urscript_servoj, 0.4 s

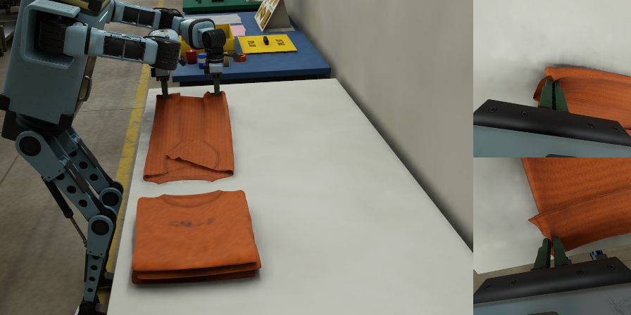R joints 96 -7 -98 93 74 -85 102, 326 127 859, 0 1 -100, 0 -100 -1, 8. L joints 91 27 -81 87 72 -88 59, 526 125 860, 1 -1 -100, 1 -100 1, 3. Torso joints 451. Base. Camera 528 -2080 1584, 3 91 -41, 100 -4 -3
servoj([1.6764, -0.1300, -1.7023, 1.6287, 1.2972, -1.4847, 1.7825]) # right
rq_move(236) # right
servoj([1.5927, 0.4694, -1.4200, 1.5170, 1.2637, -1.5284, 1.0356]) # left
rq_move(248) # left
set_torso([0.451])
set_base([0.000, 0.000, 0.0000])

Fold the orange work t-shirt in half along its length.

servoj([1.6817, -0.1305, -1.6951, 1.6330, 1.3032, -1.4919, 1.7851]) # right
rq_move(238) # right
servoj([1.5973, 0.4715, -1.4162, 1.5223, 1.2684, -1.5357, 1.0369]) # left
rq_move(253) # left
set_base([0.000, 0.000, 0.0001])
